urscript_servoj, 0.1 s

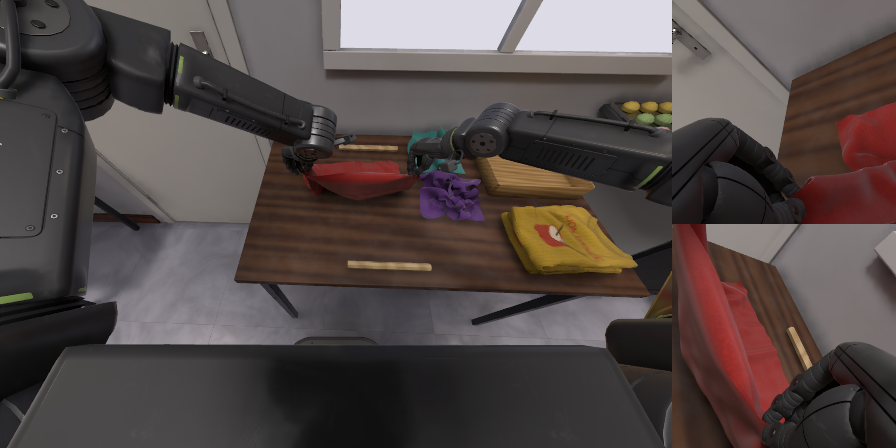R joints 98 59 -109 107 80 -40 17, 542 -203 917, 2 2 -100, 81 59 2, 0, tips 14 37 104, 19 47 106, 4 43 105, -10 38 102, -23 40 91. L joints 115 14 -129 102 72 -72 123, 545 77 923, 2 2 -100, -85 -53 -3, 0, tips 15 -37 102, 18 -48 105, 4 -46 104, -11 -43 102, -23 -44 92. Torso joints 681. Base. Head 0 58. Camera 123 -1 1337, 53 0 -85, 0 -100 0
servoj([1.7171, 1.0345, -1.9101, 1.8694, 1.3913, -0.6908, 0.2952]) # right
rq_move(255) # right
set_thumb([0.014, 0.037, 0.104]) # right
set_index([0.019, 0.047, 0.106]) # right
set_middle([0.004, 0.043, 0.105]) # right
set_ring([-0.010, 0.038, 0.102]) # right
set_little([-0.023, 0.040, 0.091]) # right
servoj([2.0107, 0.2459, -2.2486, 1.7881, 1.2554, -1.2609, 2.1513]) # left
rq_move(255) # left
set_thumb([0.015, -0.037, 0.102]) # left
set_index([0.018, -0.048, 0.105]) # left
set_middle([0.004, -0.046, 0.104]) # left
set_ring([-0.011, -0.043, 0.102]) # left
set_little([-0.023, -0.044, 0.092]) # left
set_torso([0.681])
set_base([0.000, 0.000, 0.0000])
set_head([0.0017, 1.0109])

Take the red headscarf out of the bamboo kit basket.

servoj([1.6922, 1.0279, -1.9328, 1.9195, 1.3104, -0.7069, 0.3826]) # right
set_thumb([0.013, 0.045, 0.101]) # right
set_index([0.017, 0.038, 0.103]) # right
set_middle([0.004, 0.041, 0.104]) # right
servoj([1.9863, 0.2863, -2.2686, 1.8570, 1.2182, -1.2364, 2.1821]) # left
set_thumb([0.015, -0.051, 0.095]) # left
set_index([0.017, -0.039, 0.101]) # left
set_middle([0.004, -0.042, 0.102]) # left
set_base([0.000, 0.000, 0.0001])
set_head([0.0030, 1.0097])
